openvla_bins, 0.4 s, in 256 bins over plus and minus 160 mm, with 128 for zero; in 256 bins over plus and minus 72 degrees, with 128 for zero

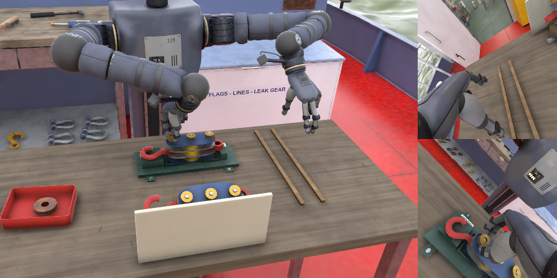R -105 -11 1195, -5 84 53, -46 -50 74, 18, tips 14 28 124, 24 62 125, 6 60 125, -10 43 56, -22 42 51. L 257 -55 1203, -4 85 52, -48 -47 74, 96, tips 16 12 123, 24 -106 124, 7 -106 126, -10 -40 66, -21 -39 60. Base. Camera 734, 4 -84 -54

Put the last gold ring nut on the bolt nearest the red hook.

128 128 128 125 195 171 8 129 128 128 128 128 128 128 128 128 128 128 128 128 128 128 128 128 128 128 128 128 255 128 128 128 128 128 128 128 128 128 128 128 128 128 128 128 128 128 128
